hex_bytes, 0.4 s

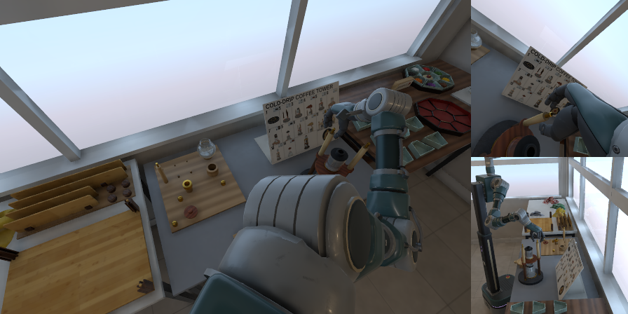R 340 525 516, 2 100 3, -25 -3 97, 38, tips 15 21 124, 24 73 126, 6 74 125, -10 40 66, -21 38 58. Base. Head -61 53. Camera 844, 0 80 60, 100 0 0

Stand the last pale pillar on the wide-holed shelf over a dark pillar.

B688C26E48027EB7E29AC800800800800800800800800800800800800800800800800800800800800
